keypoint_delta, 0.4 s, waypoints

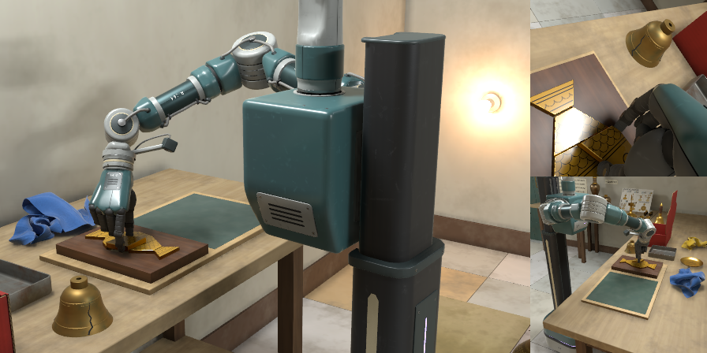R -281 516 1294, 3 99 13, -11 13 -99, 24, tips 16 19 125, 15 72 125, 7 45 63, -10 43 56, -22 42 51. Base. Camera 571, 0 29 96, 100 1 0

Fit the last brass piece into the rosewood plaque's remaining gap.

R500502499497502487501499514t500501500i500499500m500500500r500499500l501499500
